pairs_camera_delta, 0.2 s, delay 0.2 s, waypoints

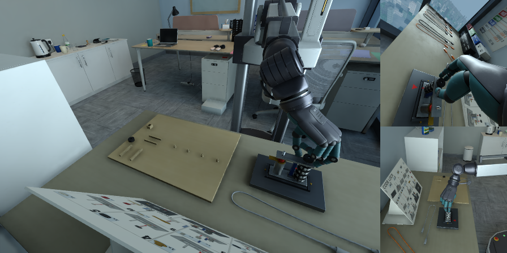R 297 74 429, 4 84 54, 68 37 -63, 28, tips 15 26 122, 24 69 123, 6 69 123, -8 31 78, -18 32 70. Base. Camera 443, -6 -81 -59

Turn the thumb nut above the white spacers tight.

position x=+0 y=+0 z=-1 rotation rx=-2.1 ry=-35.3 rz=-26.8 grip=-9 thumb thumb_x=+0 thumb_y=+6 thumb_z=+0 index index_x=+0 index_y=-7 index_z=+0 middle middle_x=+0 middle_y=-5 middle_z=+0 ring ring_x=+0 ring_y=+0 ring_z=+0 little little_x=+0 little_y=+0 little_z=+1 | base forward=-1 left=+0 turn_left=+0.0
